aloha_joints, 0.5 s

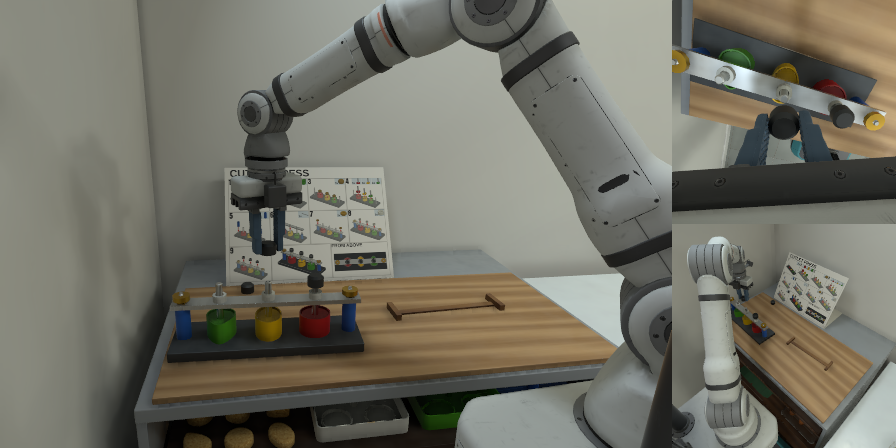R joints -46 31 87 0 62 29, 466 416 204, 0 0 -100, 30 -96 0, 29. Torso joints 511. Base. Camera -292 488 469, 93 -24 -29, -24 -97 3
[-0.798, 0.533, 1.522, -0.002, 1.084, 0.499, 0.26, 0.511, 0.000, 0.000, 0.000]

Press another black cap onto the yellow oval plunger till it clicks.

[-0.798, 0.593, 1.578, -0.002, 0.968, 0.499, 0.17, 0.511, 0.000, 0.000, 0.000]
